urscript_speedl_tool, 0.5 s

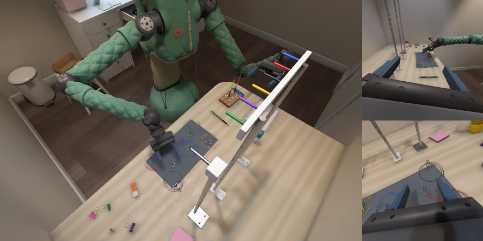R -48 781 305, 42 55 -73, -87 0 -50, 70. L 383 612 647, -77 7 -63, -61 21 76, 110. Camera 1590, 0 83 55, 100 0 0

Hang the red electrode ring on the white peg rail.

speedl(in_tool([-0.040, 0.000, 0.041, 0.01, 0.01, 0.01]), a=5) # right
rq_move(168) # right
speedl(in_tool([0.001, 0.001, 0.000, 0.00, 0.00, 0.00]), a=5) # left
rq_move(0) # left
